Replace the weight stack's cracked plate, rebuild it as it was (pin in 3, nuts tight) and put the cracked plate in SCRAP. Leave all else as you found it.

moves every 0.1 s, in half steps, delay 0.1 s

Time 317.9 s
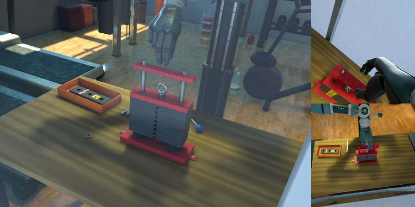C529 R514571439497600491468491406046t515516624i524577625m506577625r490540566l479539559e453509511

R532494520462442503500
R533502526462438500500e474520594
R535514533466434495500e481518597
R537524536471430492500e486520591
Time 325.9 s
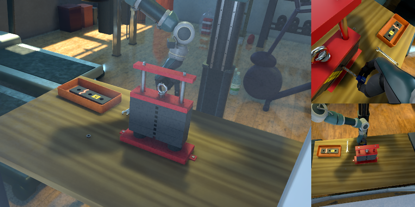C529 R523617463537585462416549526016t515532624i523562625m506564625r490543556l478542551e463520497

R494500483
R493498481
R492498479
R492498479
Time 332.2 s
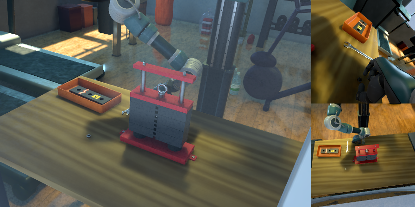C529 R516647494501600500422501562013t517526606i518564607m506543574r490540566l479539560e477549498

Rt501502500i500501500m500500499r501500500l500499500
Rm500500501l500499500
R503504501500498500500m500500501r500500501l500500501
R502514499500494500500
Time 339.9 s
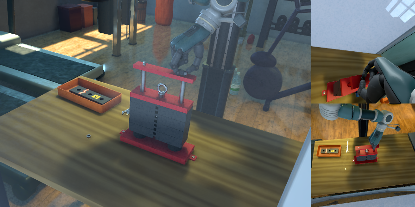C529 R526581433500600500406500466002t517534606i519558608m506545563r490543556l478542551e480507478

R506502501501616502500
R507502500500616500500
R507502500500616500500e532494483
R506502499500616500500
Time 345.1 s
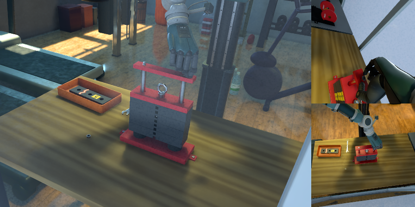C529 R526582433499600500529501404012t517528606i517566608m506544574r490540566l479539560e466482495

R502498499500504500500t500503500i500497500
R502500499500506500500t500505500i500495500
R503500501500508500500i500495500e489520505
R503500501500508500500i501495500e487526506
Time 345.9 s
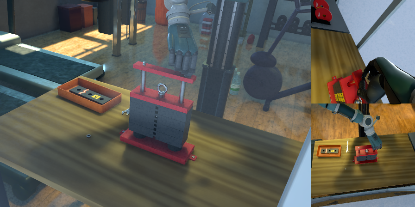C529 R526582432499600500521500402003t517533606i519559609m506544574r490540566l479539560e464487497

R502500503498522501500t501504497i501495496m500500497r500500497l500500497
R501500502498532501500t501506497i501493496
R502500503500552500500m500500497r500500497l501500497
R504500502500572500500t501506498i502491496m500500497r500500497l501501497
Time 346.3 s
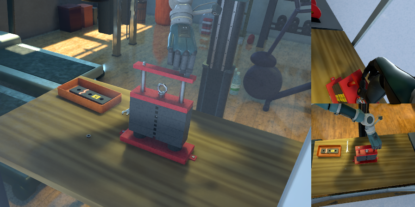C529 R526582432499600500505500400002t518534605i518558608m506544571r490540563l479539557e463491496

R504500502500594500500m500500497
R504500502500610500500m500500497r500500497l500500498
R506502501501618502500m500500497r500501497l500500498e570528430
R506502501501620502500
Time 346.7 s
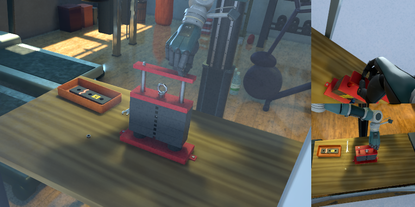C529 R525581432500600500443500418002t518534606i520557608m506544568r490540560l479540554e471498486

R506502501501622502500t500507497m500500497r500501498l500501498
R506502501500622500500
R506502501502620499500e561504462
R506502501502620499500t501507497m500501498r499501499l500501499
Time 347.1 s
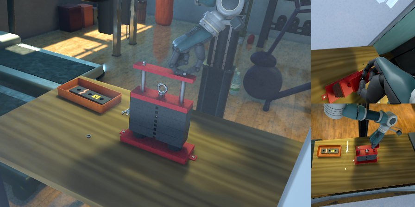C529 R526581433500600500400500493002t517534606i520557608m507544564r491541557l479541552e485506475

R506502499501620502500e543486475
R506502499500620500500e530490484
R506502499500622500500r500502499
R505502497499622498500
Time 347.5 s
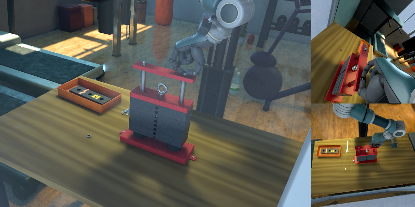C529 R526582433499600500430499572002t517534606i520558609m507545563r490542557l478542551e494504470

R503502498499620498500
R503502498499620498500
R503502498500622500500e446512534
R502502499498622501500
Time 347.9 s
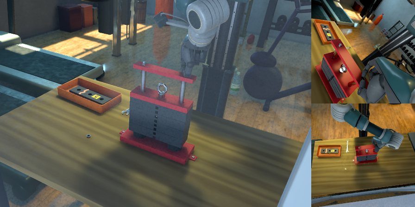C529 R527582433500600500511500599002t517534606i520558609m507545563r490543556l478542551e488510473

R502502499497622499500e419518563
R502502499497622499500
R500502500499622498500
R500502500499620498500t502506498
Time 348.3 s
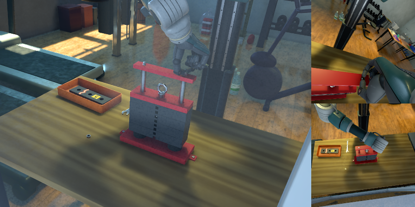C529 R527582432499600500584501554002t517534606i520558609m507545563r490543556l478542551e472512485

R500502500497614499500
R500500500497606499500
R501500502499576498500
R501500502499536498500
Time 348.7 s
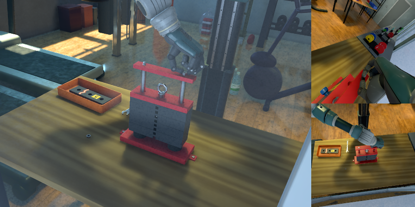C529 R526582432498600501597502475002t517534606i520558609m507545563r490543556l478542551e460507499

R503500501497510499500
hold
Rt502506497
R501500502500498500500t501503499i500496498
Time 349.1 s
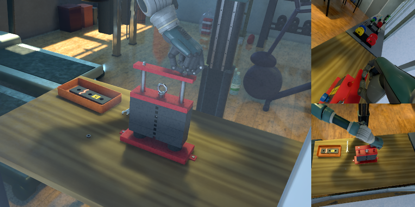C529 R526582432499600500592501460002t517534606i520558609m507545563r490543556l478542551e458504501

R501500502500494500500t500499500i499500500
R501500502498482501500i500501500
R501500502498466501500t500498501i500502500
R501500502500438500500t500497500i501502499
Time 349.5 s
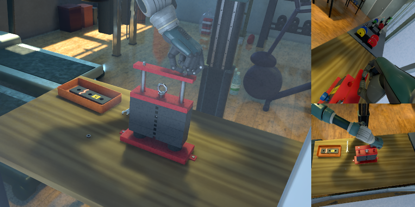C529 R526582432499600500594501466003t517534606i519559609m507545563r490543556l478542551e458506501

R503500501501406502500t500496500i500503499
R504500500500388500500t500495500i499506499m500499505r500499502l500499503
R506500499500382500500t500497500i498506499m500498507r500498506
R507498500500382500500i498503499m500499509r500499504l501498506
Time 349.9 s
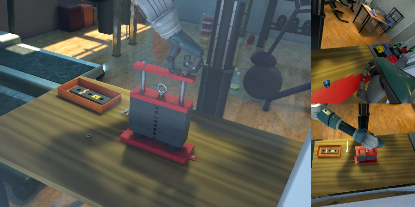C529 R526582432499600500596501526009t517529606i519563608m507544564r490543556l478541552e466512491

R507498503501382502500i499500500r500497504
R504498502499382503500m500501504r500498504l500500503e579488438
R502500503499382503500l500500502
R501498502499382503500m500500502l500500502
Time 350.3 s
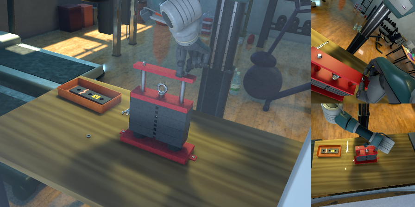C529 R527582432500600500542500591012t517528606i517566608m507543573r490539563l479539557e482512477

R501498502499382503500r500501502
R501500502499382503500
R501498502499382503500e525462484
R501498502501382502500
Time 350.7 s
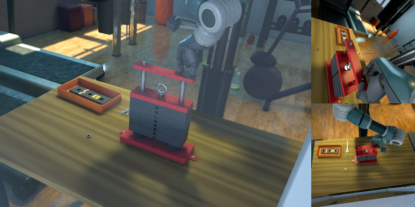C529 R526582433500600500458500591012t517528606i518566608m507543574r490540565l478539559e492508471

R501498502500382500500
R501500502500382500500
R498500501500382500500
R501500502500384500500
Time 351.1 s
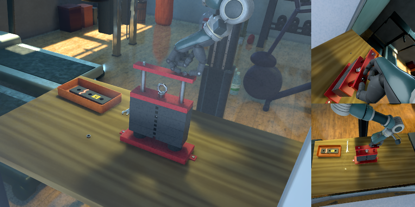C529 R526582433500600500404500526012t517528606i518566608m507543574r490540566l478539559e492499471

R501498502500384500500e449474535
R501498502500384500500
R500500500500384500500
R502498499497382499500
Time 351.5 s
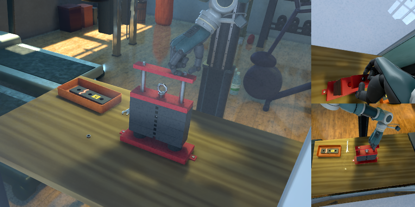C529 R526582433500600501417500444012t517528606i518566608m507543574r490540566l478539559e482492478

R502498499499382498500
R502500499500384500500
R503500498500384500500e463458554
R503498498499414498500
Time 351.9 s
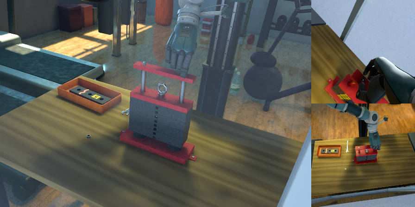C529 R526582433499600501490501401012t517528606i518566608m507543574r490540566l478539559e469486491

R502496496499460498500
R501498497499490498500
hold
Ri500499500
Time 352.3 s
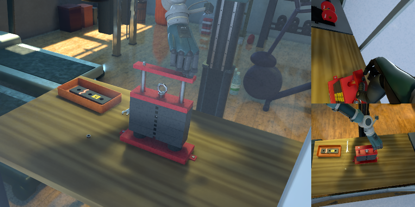C529 R526582432499600500530500405012t517528606i518566608m507543574r490540566l478539559e467481495

R503500501500504500500t500505501i500495500
hold
R503502501500506500500t500504500i500495500e490516504
R503500501500508500500i501495500e485524507
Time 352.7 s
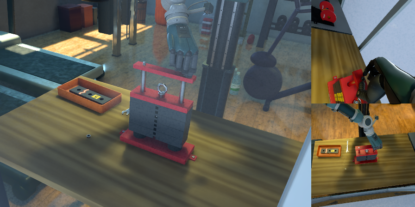C529 R525582432499600500528500404006t517531607i518562608m507543574r490540566l478539559e467481495

R502500503500510500500t500501500i501495500e489524505
R502500503500510500500t500502500i501495500e490522506
R504500502500510500500t500503500i500500499e490522506
R504500502500512500500t500499500i500498499e492524503
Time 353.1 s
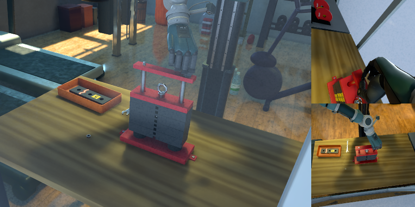C529 R525582432499600500522500402002t517533607i519558609m507543574r490540566l478539559e464486496

R503500501498518501500t501502498i501495497m500500499r500500499l501500499
R503500501498526501500t501505497i501492496m500500497r500500497l501500497
R504500502500544500500t501507496i501491495
R504500502500564500500i501492496m500500497r500500497
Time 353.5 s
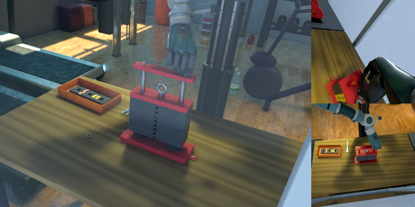C529 R525582432499600500508500400002t517534606i519558608m507543573r490540565l479539558e463490496

R504500502501586502500t501507497i502491496m500500497r500500497l500500498
R504500502501606502500m500500497l500500498
R504500502500616500500m500500497r500500497l500501498e568536431
R506502501500620500500e574524434
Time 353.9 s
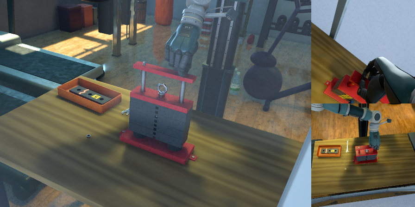C529 R525582432499600500450500413002t518534606i519557608m507544569r490540561l479540555e470497487

R506502501500620500500m500500497r500501497l500501498
R506500501501620502500
R504502500503620501500m500500497l500501498e558524461
R506502499500620500500m500500497r499501499l500501498
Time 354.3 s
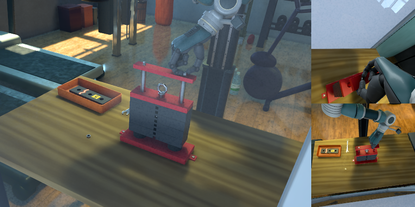C529 R526582433500600500401500483002t517534606i519557609m507544566r490541558l478541553e484504475

R506502499498622501500e545494474
R503502498500622500500m500501499r500501499e533494481
R503500498500620500500
R503500498499620498500e499516498
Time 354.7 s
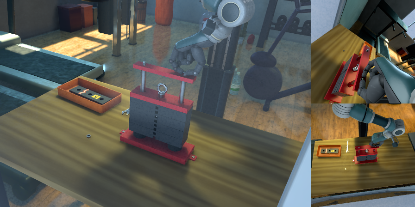C529 R526582433499600500425499566002t517534606i519558609m507544563r490542557l478542551e493504470

R502500496499622498500r499501499
R502500496499622498500
R501500497499622498500
R501500497498622501500
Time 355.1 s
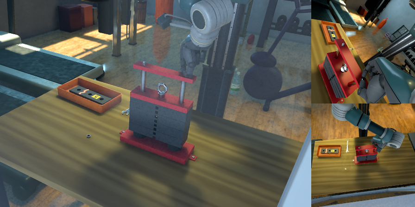C529 R527582433500600500502500600002t517534606i519557609m507545563r490542556l478542551e489508472

R499502498498622501500
R499500498497622499500
R497500499497622499500
R497500499499622498500
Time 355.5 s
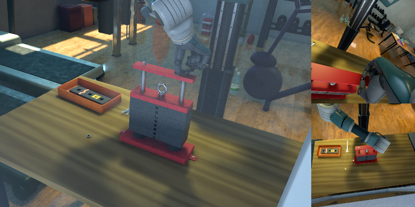C529 R527582432499600500579501562002t517534606i519557609m507545563r489543556l478542551e474510483

R498500501499616498500
R498500501497608499500
R499500503497590499500e466466547
R499500503497552499500
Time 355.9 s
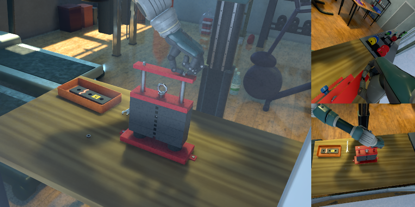C529 R526582432499600501598502483002t517534606i519558609m507545563r489543556l478542551e461506498

R501500502499518498500
hold
hold
R501500502498496501500t501504498i500494496
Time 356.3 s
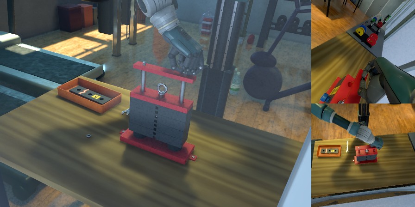C529 R526582432500600501592501460002t517535606i519558609m507545563r489543556l478542551e459503501

R498500501498490501500t500501500i500498499
R498500501498476501500t500499500i500501500
R500500500498456501500t500498500i501501500
R502500499498426501500t500497500i501502500
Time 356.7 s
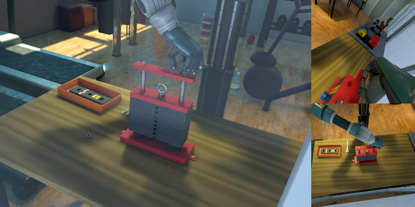C529 R526582432499600501595501469002t517535606i518559610m507545563r489543556l478542551e459505500

R503502501498398501500t500496500i500502499
R504500500500384500500t500493501i499507498m500499503r500499502l500499501
R504498500502382499500t500496500m500500506r501497503l500500503
R506498501500382500500i499504499m500499507r500498506l500499504
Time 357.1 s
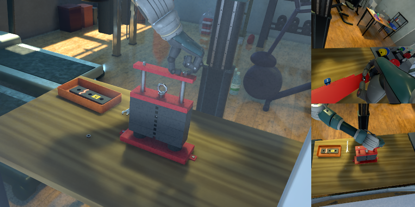C529 R526582432499600499594501535009t517530606i519563609m507544564r489542556l478542551e468511489

R505498504500382500500i499500500m500500506r500499504l501497504
R504498502499382503500t501500500m500500505r500500503l501498505
R502498503499382503500i500499500r500500502
R501498502499382503500i500499500r500500502e559476463
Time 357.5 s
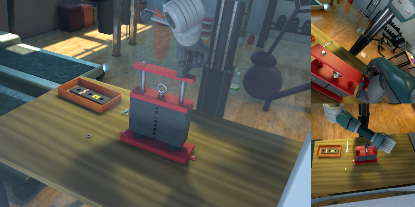C529 R526582432501600500534500594012t517528606i517567608m507544572r490540562l478539556e484511476

R501498502499382503500r500500502l500500502
R501498502499382503500r500500502
R501500502499382503500r500500502
R499500503499382503500
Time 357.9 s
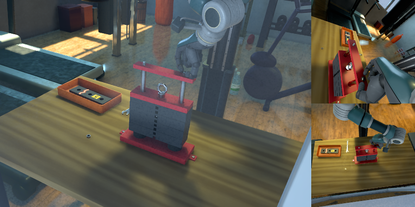C529 R526582433500600500441500581012t518528606i517566608m507544574r490540565l478539560e493504470

R499500503500382500500e493454504
R501498502500382500500
R501498502500384500500m500500501
R501500502500384500500e457470529
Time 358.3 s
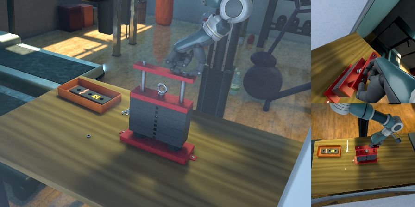C529 R526582432500600500402500518012t518528606i517566608m507544574r490540566l478539560e492497471

R500500500500382500500e425506547
R500500500500382500500e416510558
R498498501500384500500
R502498499498384501500
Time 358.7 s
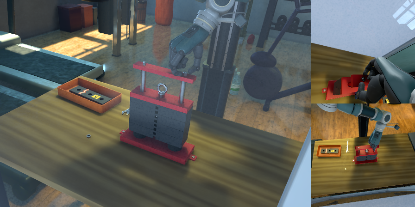C529 R526582432500600501423500436012t518528606i517566608m507544574r490540566l478539560e478495480

R504498500499384498500
R503500498499384498500e451464564
R501498497499390498500
R501496497499430498500
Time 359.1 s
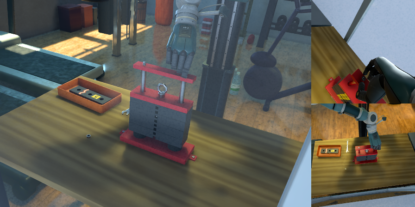C529 R526582433499600501498501400012t518528606i517566608m507544574r490540566l478539560e466488493

hold
hold
hold
hold
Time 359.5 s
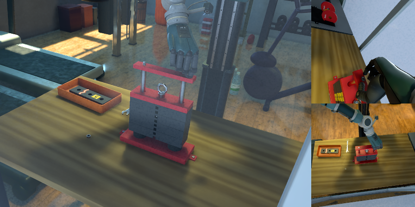C529 R526582432499600500529500404012t518528606i517566608m507544574r490540566l478539560e465483496

hold
hold
R502502499
hold
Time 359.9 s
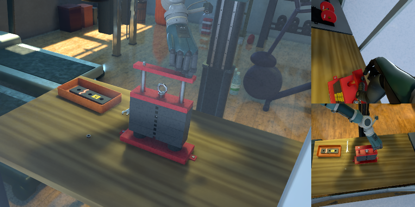C529 R525582432499600500529500404012t518528606i517566608m507544574r490540566l478539560e465483496

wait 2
R504500502t500505501i501495500
R505500504498504501500e493512504
R504498502498508501500t500504500i501495500e490520506
R504498502500508500500t500502500i500495500e490522506
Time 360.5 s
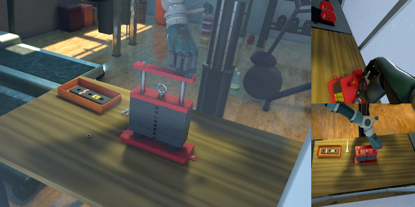C529 R525582432499600500528500404007t518531607i518562608m507544574r490540566l478539560e465485496

R504500502500508500500i500495500e490522506
R503500501500510500500t500502500i500497500e490522506
R503500501500512500500t500503500i500500499e494522501
R502500503501514502500t500500499i500498499e494524501
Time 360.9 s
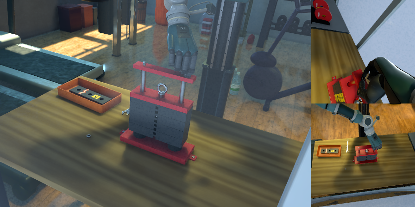C529 R525582432499600500521500402003t518533607i518558609m507544574r490540566l478539560e463489497

R502500503500522500500t500502497i501495497m500500498r500501499l501500498
R503500501500532500500t501505496i502491496m500500497r500500497
R504502502500552500500t501506497m500500497l501500497
R504500502500572500500i502491496m500500497r500500497
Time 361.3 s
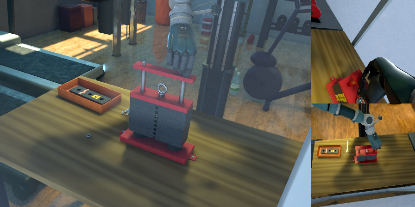C529 R525582432499600500500500400002t518534605i519558608m507544572r490540564l479539558e463495495

R505502504500594500500m500500497r500500497l501500497e547530442
R506502501501610502500m500500497r500500497
R506502501501618502500t500507497m500500497r500500497l500501498e575528427
R506502501501620502500m500500497r500501497l500500498
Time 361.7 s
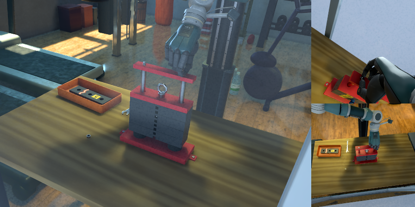C529 R525582433500600500443500418002t518534606i520558608m507544569r490540561l479539555e470500486

R504502500501622502500
R504502500500622500500i500491495m500500497r500501498l500501498e562520456
R504502500500620500500
R504502500501620502500e559476466
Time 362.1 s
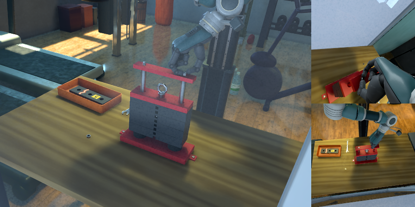C529 R526582433500600500400500492002t517534606i519558609m507544566r490541558l479540553e484506475

R504502500500622500500t503507497m500501498r500501499l500501499e547476473
R503502498500622500500
R503502498499620498500
R502502496500620500500r499501499
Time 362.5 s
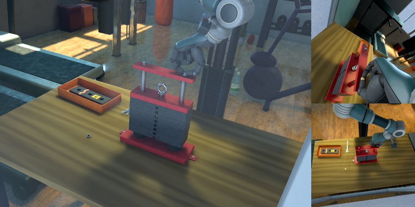C529 R526582433500600500431500572002t518534606i518558609m507545563r490542557l478541551e493505470

R501502497500622500500
R501502497500622500500
R499502498497622499500e445516532
R499502498497622499500
